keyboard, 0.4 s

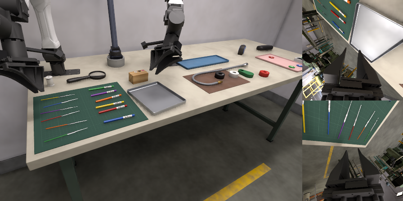R -346 297 503, 21 86 -47, 86 -39 -33, 30. L 28 285 676, -24 71 -66, 65 62 44, 35. Camera 396, 3 54 84, 100 -5 0

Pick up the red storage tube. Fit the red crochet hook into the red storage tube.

R> d2 f14 s23 i15 e14 j1 x3 L> a57 f10 s48 k4 e29 l17 x8
